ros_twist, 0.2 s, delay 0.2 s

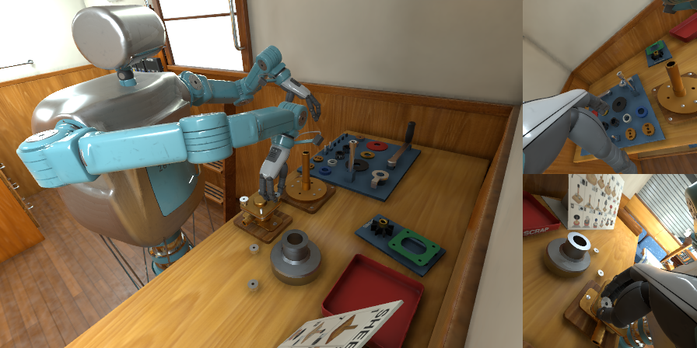R 438 25 940, -1 1 -100, -40 -92 0, 15, tips 16 30 124, 24 60 125, 7 60 125. L 441 357 1041, 0 0 -100, -100 0 0, 96, tips 15 12 123, 21 -106 124, 4 -106 125. Base. Camera 630 -548 1397, -31 78 -54, 95 31 -9

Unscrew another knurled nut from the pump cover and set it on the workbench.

right_twist: {linear: {x: 0.004, y: 0.001, z: 0.001}, angular: {x: 0.02, y: 0.02, z: 2.09}}
right_gripper: {position: 0.001}
right_thumb: {thumb_x: 0.000, thumb_y: 0.000, thumb_z: 0.000}
right_index: {index_x: 0.000, index_y: 0.000, index_z: 0.000}
right_middle: {middle_x: 0.000, middle_y: 0.000, middle_z: 0.000}
left_twist: {linear: {x: 0.000, y: 0.000, z: 0.000}, angular: {x: 0.00, y: 0.00, z: 0.00}}
left_gripper: {position: 0.096}
left_thumb: {thumb_x: 0.000, thumb_y: 0.000, thumb_z: 0.000}
left_index: {index_x: 0.000, index_y: 0.000, index_z: 0.000}
left_middle: {middle_x: 0.000, middle_y: 0.000, middle_z: 0.000}
cmd_vel: {linear: {x: 0.000, y: 0.000}, angular: {z: 0.00}}
